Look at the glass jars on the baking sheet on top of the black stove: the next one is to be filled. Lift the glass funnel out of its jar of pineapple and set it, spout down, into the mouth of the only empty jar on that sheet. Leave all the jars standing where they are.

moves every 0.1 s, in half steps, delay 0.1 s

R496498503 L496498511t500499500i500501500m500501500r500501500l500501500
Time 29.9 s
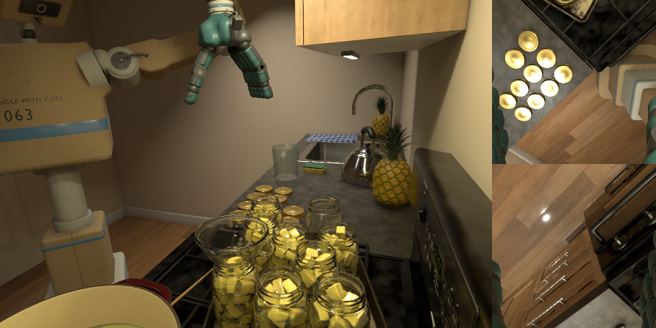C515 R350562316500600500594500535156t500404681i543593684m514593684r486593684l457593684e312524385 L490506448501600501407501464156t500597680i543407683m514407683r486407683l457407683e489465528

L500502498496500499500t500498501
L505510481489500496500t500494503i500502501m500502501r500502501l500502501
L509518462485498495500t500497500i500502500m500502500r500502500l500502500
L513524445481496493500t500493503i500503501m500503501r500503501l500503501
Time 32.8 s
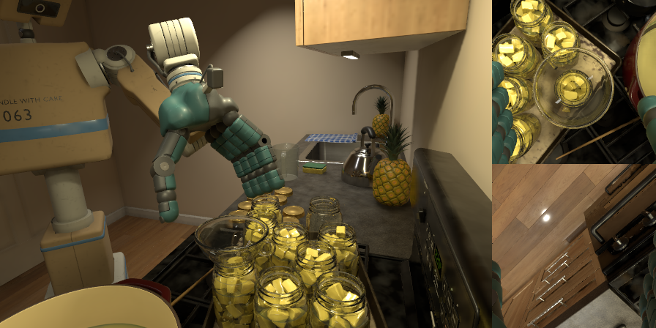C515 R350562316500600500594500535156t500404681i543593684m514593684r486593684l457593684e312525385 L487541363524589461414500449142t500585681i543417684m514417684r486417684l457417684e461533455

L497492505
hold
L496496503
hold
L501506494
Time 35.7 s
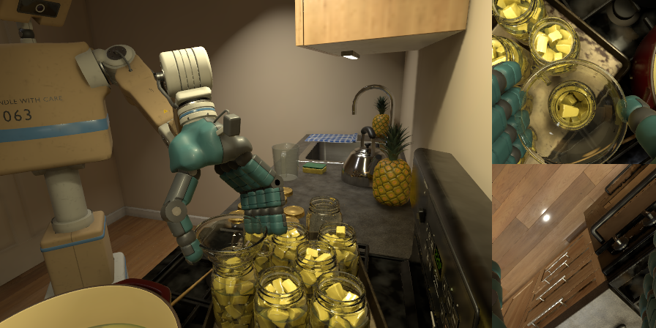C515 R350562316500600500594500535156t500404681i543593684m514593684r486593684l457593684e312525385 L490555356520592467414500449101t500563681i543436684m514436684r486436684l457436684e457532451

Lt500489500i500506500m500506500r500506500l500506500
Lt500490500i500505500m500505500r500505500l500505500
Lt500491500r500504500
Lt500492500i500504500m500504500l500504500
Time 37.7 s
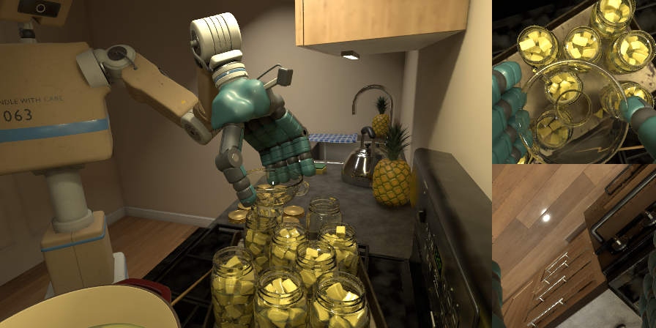C515 R350562316500600500594500535156t500404681i543593684m514593684r486593684l457593684e312525385 L511541378531592475438499422103t500565680i543436683m514436683r486436683l457436683e471526461

L566500576502474500500m500502500
L564502576502484498500
L560502573t500493500m500503500
L552502564t500491500i500504500l500504500
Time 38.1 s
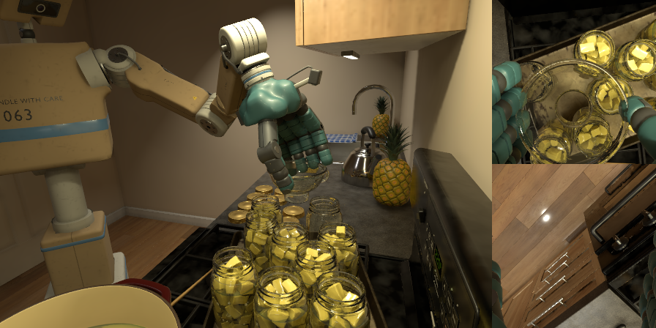C515 R350562316500600500594500535156t500404681i543593684m514593684r486593684l457593684e312525385 L525543394534592480451500413103t500565680i543436683m514436683r486436683l457436683e479524474

L542502552t500491501r500503501
L531502539
L521500529t500493501
L509496517
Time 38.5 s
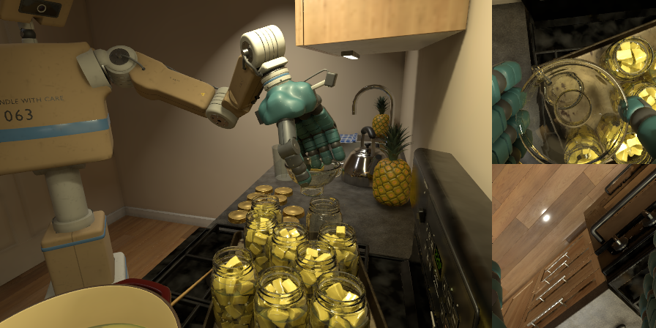C515 R350562316500600500594500535156t500404681i543593684m514593684r486593684l457593684e311525385 L534544403534592480450500413103t500564680i543436683m514436683r486436683l457436683e485520487

hold
Lt500491500m500504500
Lt500488500i500506500m500506500r500505500l500506500
L498496502
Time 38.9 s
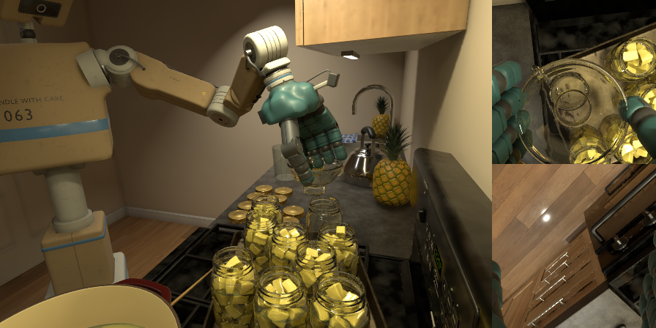C515 R350562316500600500594500535156t500404681i543593684m514593684r486593684l457593684e311524385 L535544405534592481450500413103t500564680i543436683m514436683r486436683l457436683e486520489

L506502501t500490500
L516508499502500498500
L520508498t500492500m500504500
L518508499502500498500i500505500r500503500l500505500
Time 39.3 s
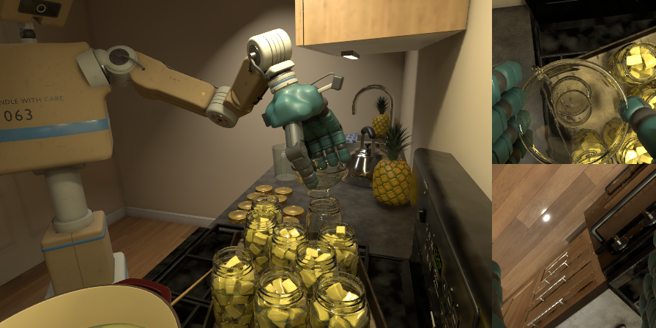C515 R350562316500600500594500535156t500404681i543593684m514593684r486593684l457593684e311525385 L538546404535592481450501413102t500564680i543436683m514436683r486436683l457436683e485520488

L509508503t500493501i500504501l500504501
L501508504
L497508505m500503501
L496512503t500491500
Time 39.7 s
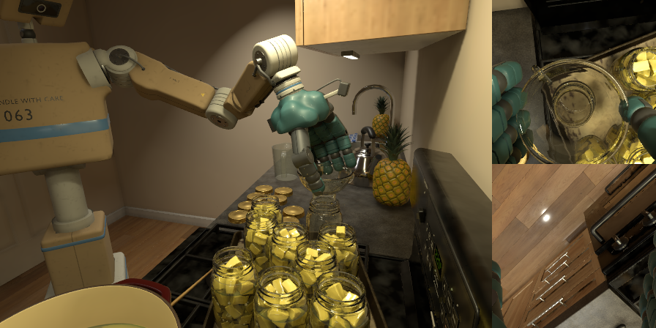C515 R350562316500600500594500535156t500404681i543593684m514593684r486593684l457593684e311525385 L541549404535592482450502413103t500565680i543437683m514436683r486437683l457437683e485521487

L496514503t500489500i500505500m500504500r500504500l500505500
L496514503t500487500i500506500m500505500l500506500
L496512503t500488500r500505500
L494510503t500489500
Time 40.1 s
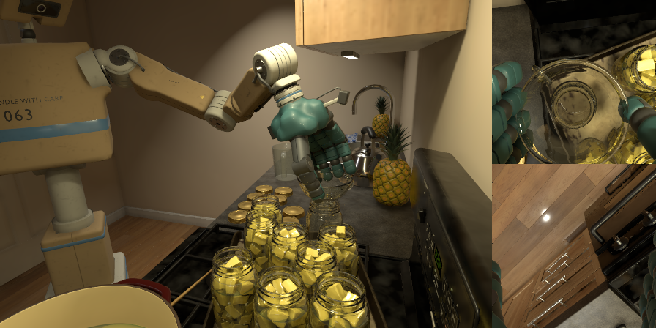C515 R350562316500600500594500535156t500404681i543593684m514593684r486593684l457593684e311525385 L541553404535592482450502413102t500564680i543437683m514436683r486437683l457437683e484523487

L494508503t500491500i500505500r500504500l500505500
L496504503m500504500
L496502503t500492500r500503500
Li500504500m500503500l500504500
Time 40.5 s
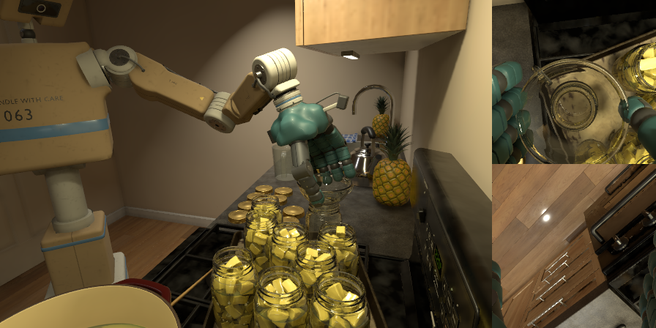C515 R350562316500600500594500535156t500404681i543593684m514593684r486593684l457593684e311525385 L541555404536592481450502413102t500565680i543437683m514437683r486437683l457437683e483524488

Lt500493500
Lr500502500
L496496503t500494501i500504500l500504500
hold
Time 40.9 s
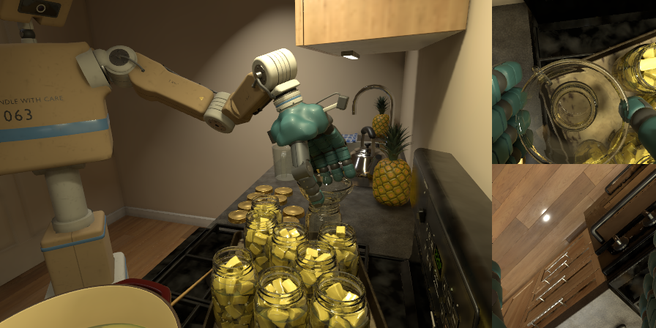C515 R350562316500600500594500535156t500404681i543593684m514593684r486593684l457593684e312524385 L541555404536592481450502413102t500565680i543436683m514436683r486436683l457436683e483524487

hold
Lm500502500
L494494503
hold
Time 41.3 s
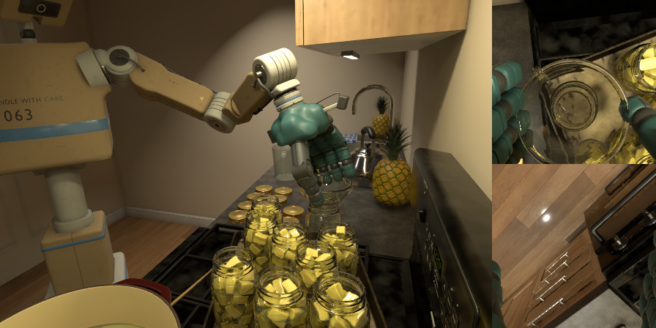C515 R350562316500600500594500535156t500404681i543593684m514593684r486593684l457593684e312524385 L541555404536592482450502413103t500565680i543437683m514437683r486437683l457437683e483524487

hold
hold
L494494503
hold
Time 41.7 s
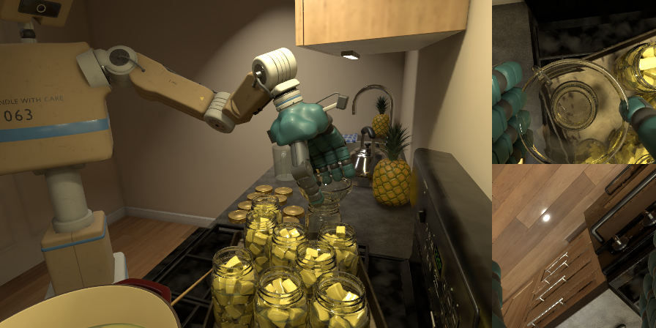C515 R350562316500600500594500535156t500404681i543593684m514593684r486593684l457593684e311525385 L540555404536592482450502413103t500565680i543437683m514437683r486437683l457437683e483524488

hold
hold
hold
L496496503t500496500i500502500m500501500r500501500l500502500
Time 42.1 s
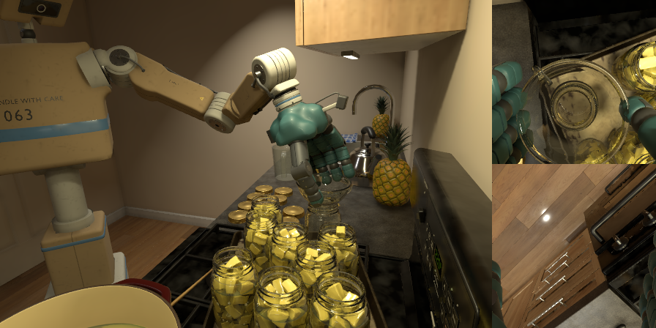C515 R350562316500600500594500535156t500404681i543593684m514593684r486593684l457593684e311525385 L540555404536592482450502413103t500565680i543437683m514437683r486437683l457437683e483524488

Lt500499500i500501500m500501500r500501500l500501500
Lt500501500i500499500m500499500r500499500l500499500
Lt500502500i500498500m500498500r500498500l500498500
Lt500502500i500497500m500497500r500497500l500497500
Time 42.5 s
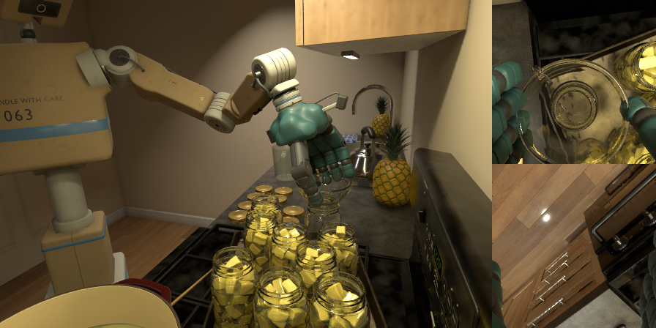C515 R350562316500600500594500535156t500404681i543593684m514593684r486593684l457593684e311525385 L540555404536592482450502413105t500567680i543436683m514436683r486436683l457436683e483524488

Lt500503500i500497500m500497500r500497500l500497500
Lt500509500i500493500m500492500r500493500l500493500
Lt500508500
Lm500495500
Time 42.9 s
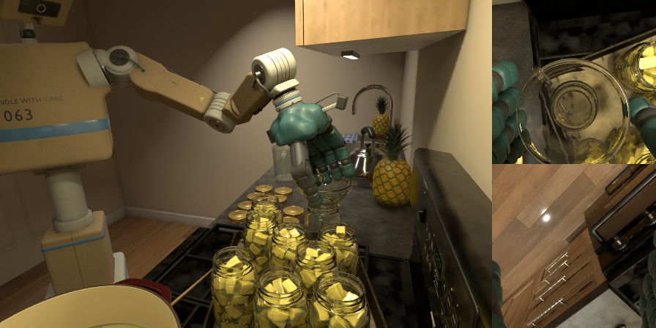C515 R350562316500600500594500535156t500404681i543593684m514593684r486593684l457593684e311525385 L540555404536592482450502413115t500571680i543430683m514430683r486430683l457430683e483524488

Lt500503500m500498500
hold
hold
L496488503t500504500i500496500m500496500r500496500l500496500
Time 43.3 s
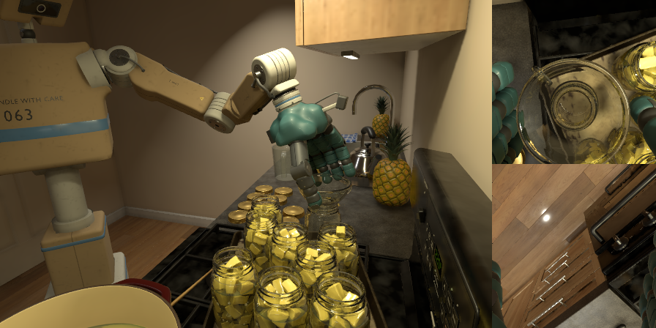C515 R350562316500600500594500535156t500404681i543593684m514593684r486593684l457593684e312525385 L540555404536592482450502413121t500575680i543428683m514428683r486428683l457428683e483524488

L495472505t500510500i500490500m500490500r500490500l500490500
L489452508t500504500i500496500m500496500r500496500l500496500
L480436514t500507500i500494500m500494500r500494500l500494500
L463432523498500498500t500503500i500497500m500497500r500497500l500497500
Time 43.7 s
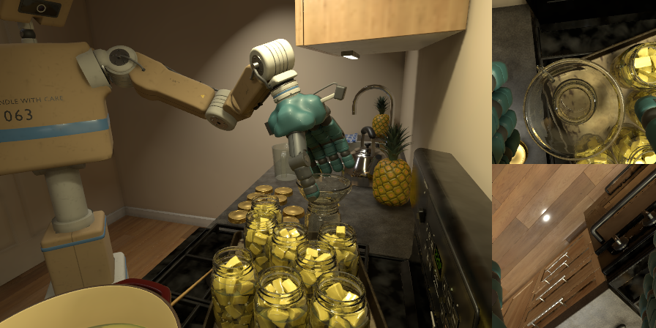C515 R350562316500600500594500535156t500404681i543593684m514593684r486593684l457593684e312525385 L539549405536592482450502413133t500581680i543422683m514422683r486422683l457422683e484522488

L441438535497498496500t500508500i500492500m500492500r500492500l500492500
L423452546497498496500t500510500i500494501m500494501r500494501l500494501
L417462549496500499500t500509501i500489500m500489500r500489500l500489500
L421468546
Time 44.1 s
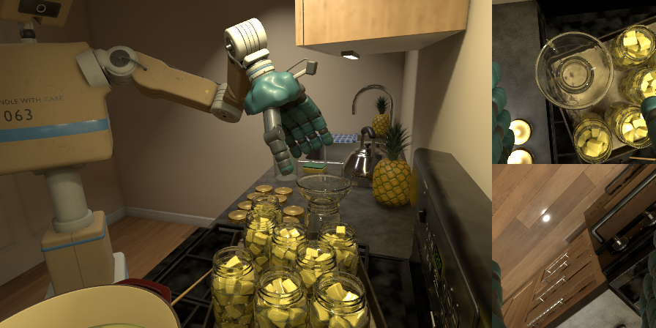C515 R350562316500600500594500535156t500404681i543593684m514593684r486593684l457593684e311525385 L526538412539590480451502413150t500590680i543414684m514414684r486414684l457414684e488518497

L430472541498500500500t500504501
L443476534498500500500t500503500
L456482526
L469488520
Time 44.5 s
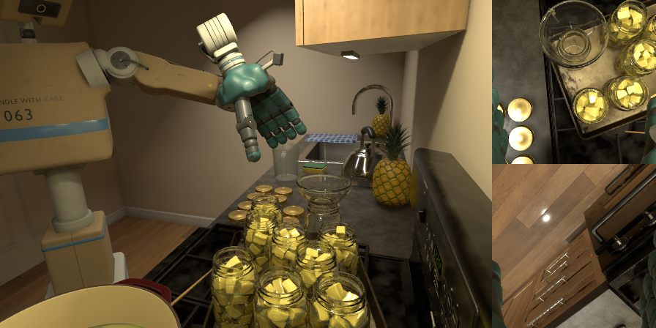C515 R350562316500600500594500535156t500404681i543593684m514593684r486593684l457593684e312524385 L513533420540589478451501413156t500596681i543406683m514406683r486406683l457406683e490512508

hold
L495494505
hold
hold
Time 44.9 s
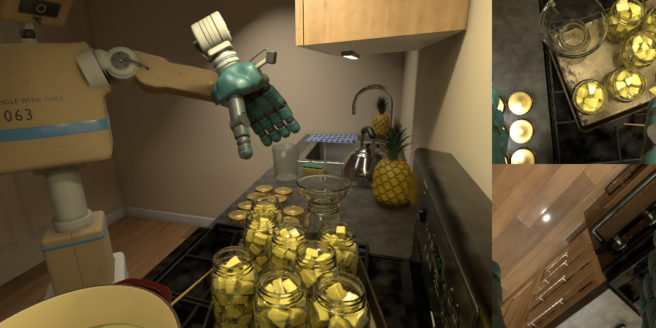C515 R350562316500600500594500535156t500404681i543593684m514593684r486593684l457593684e312524385 L510532421539589478451500413156t500597681i543406683m514406683r486406683l457406683e491509511

hold
hold
hold
hold
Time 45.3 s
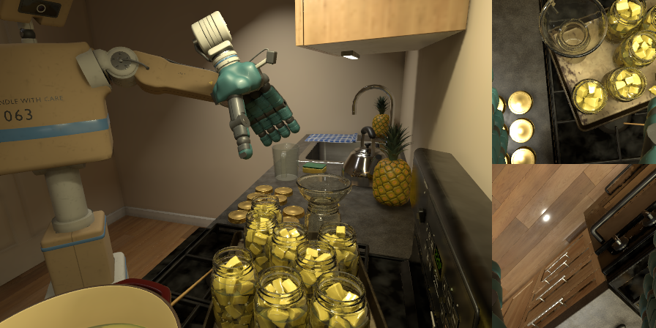C515 R350562316500600500594500535156t500404681i543593684m514593684r486593684l457593684e312524385 L510532421539589478451500413156t500597681i543406683m514406683r486406683l457406683e491509511

hold
hold
hold
hold
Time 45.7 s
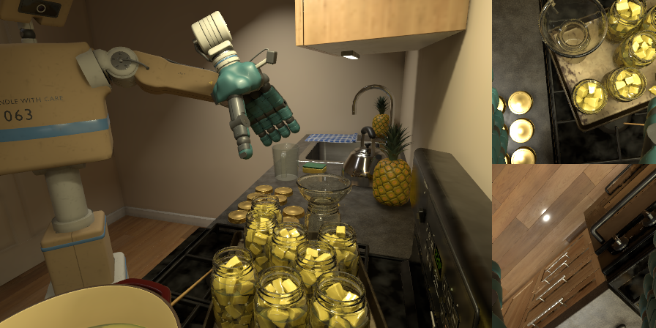C515 R350562316500600500594500535156t500404681i543593684m514593684r486593684l457593684e312524385 L510532421539589478451500413156t500597681i543406683m514406683r486406683l457406683e491509511

hold
hold
hold
hold
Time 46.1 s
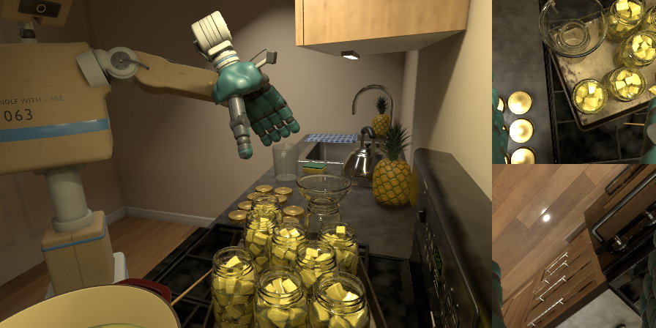C515 R350562316500600500594500535156t500404681i543593684m514593684r486593684l457593684e312524385 L510532421539589478451500413156t500597681i543406683m514406683r486406683l457406683e491509511

done
